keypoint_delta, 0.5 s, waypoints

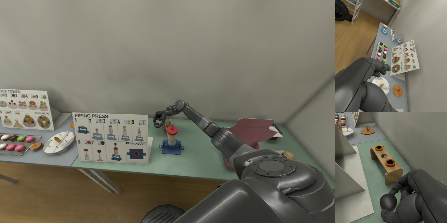R -73 583 512, -39 82 -42, -74 0 68, 16, tips 16 25 124, 14 69 125, 6 44 63, -10 42 57, -22 42 51. L -502 141 219, -7 43 90, 96 -23 18, 96, tips 15 12 123, 21 -106 124, 4 -106 125, -13 -107 122, -28 -104 102. Base. Head -28 42. Camera 684, 0 67 74, 100 0 0

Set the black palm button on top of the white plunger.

R552390442471499524498499508t503529489i505471489m500500500r500500500l500500500 L500500500501500500501500500 B500500500
